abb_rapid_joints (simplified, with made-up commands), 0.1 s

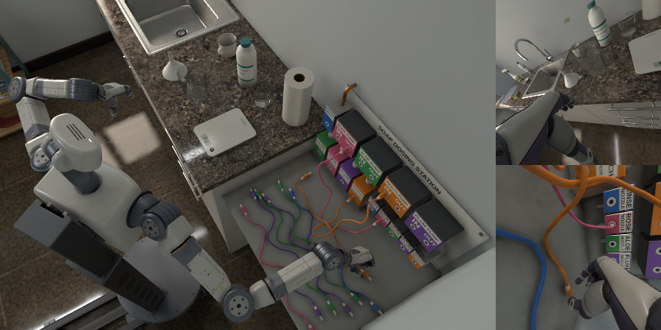R joints -37 59 48 78 37 -46 -18, 306 -855 33, -20 -61 -77, 95 -32 0, 15, tips 15 25 124, 15 68 125, 7 43 74, -10 40 66, -22 39 59. L joints 94 60 -59 140 80 -103 74, 401 199 272, 0 0 -100, -100 0 0, 96, tips 15 12 123, 21 -106 124, 4 -106 125, -13 -107 122, -28 -104 102. Torso joints 627. Base. Camera -152 -688 1375, 42 26 -87, 47 -88 -4
T_ROB_R: MoveAbsJ [-36.6,59.1,48.3,78.4,36.8,-46.0,-17.5], v10, fine, tool0;
T_ROB_R: g_MoveTo 15.2;
T_ROB_R: Set_thumb [15.2,25.5,124.2];
T_ROB_R: Set_index [15.2,68.0,125.3];
T_ROB_R: Set_middle [6.6,43.4,73.9];
T_ROB_R: Set_ring [-9.7,40.3,65.7];
T_ROB_R: Set_little [-21.5,39.4,59.4];
T_ROB_L: MoveAbsJ [93.8,59.6,-59.3,139.5,80.3,-103.0,74.5], v10, fine, tool0;
T_ROB_L: g_MoveTo 96.0;
T_ROB_L: Set_thumb [15.1,12.0,123.1];
T_ROB_L: Set_index [21.1,-105.7,124.2];
T_ROB_L: Set_middle [4.0,-106.2,125.3];
T_ROB_L: Set_ring [-12.5,-106.9,121.5];
T_ROB_L: Set_little [-28.1,-104.4,102.2];
Set_torso [627.3];
Set_base [0.0,0.0,0.0];

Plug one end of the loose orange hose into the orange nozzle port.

T_ROB_R: MoveAbsJ [-35.7,58.7,46.5,77.3,36.6,-44.4,-17.4], v100, fine, tool0;
T_ROB_R: g_MoveTo 14.8;
T_ROB_R: Set_thumb [15.1,26.0,124.2];
T_ROB_R: Set_index [15.1,68.0,125.3];
T_ROB_R: Set_ring [-9.7,39.6,65.0];
T_ROB_R: Set_little [-21.1,39.3,58.8];
T_ROB_L: MoveAbsJ [93.7,59.6,-59.3,139.5,80.3,-103.0,74.4], v10, fine, tool0;
